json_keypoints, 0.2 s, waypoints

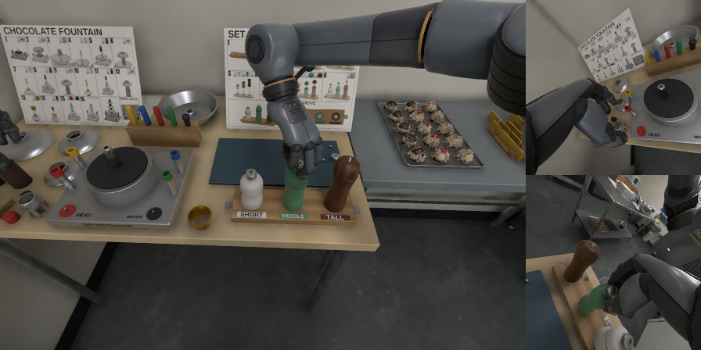R 488 -72 1024, -1 2 -100, -88 -48 0, 32, tips 17 23 124, 26 71 125, 6 71 125, -13 40 66. L 443 445 1105, 0 1 -100, -89 -46 0, 56, tips 17 -10 124, 27 -83 125, 6 -83 124, -13 -40 66. Base. Head 0 49. Camera 128 1 1394, 66 0 -75, 0 -100 0
{"right": {"points": [489.4, -74.9, 1144.5, 511.0, -60.1, 1024.5, 465.3, -84.7, 1024.5], "thumb": [16.9, 22.6, 124.0], "index": [25.7, 71.0, 125.3], "middle": [5.6, 70.9, 124.9], "ring": [-13.1, 40.3, 66.4]}, "left": {"points": [443.5, 443.5, 1225.3, 409.8, 427.4, 1105.2, 477.0, 462.2, 1105.5], "thumb": [16.6, -10.5, 123.7], "index": [26.8, -82.5, 124.8], "middle": [5.6, -82.6, 124.3], "ring": [-13.1, -39.9, 66.2]}, "base": [0.0, 0.0, 0.000], "head": [0.000, 0.849]}

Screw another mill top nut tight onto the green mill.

{"right": {"points": [489.5, -73.9, 1144.4, 504.1, -50.7, 1024.7, 474.7, -93.4, 1024.1], "thumb": [17.0, 21.9, 123.9], "index": [26.0, 71.1, 125.3], "middle": [5.6, 71.1, 124.8], "ring": [-13.2, 40.3, 66.5]}, "left": {"points": [443.4, 444.9, 1225.6, 409.6, 427.4, 1105.5, 477.8, 462.4, 1105.7], "thumb": [16.6, -10.1, 123.7], "index": [27.2, -82.0, 124.7], "middle": [5.6, -83.3, 124.4], "ring": [-13.3, -40.3, 65.7]}, "base": [0.0, 0.1, 0.001], "head": [-0.007, 0.849]}
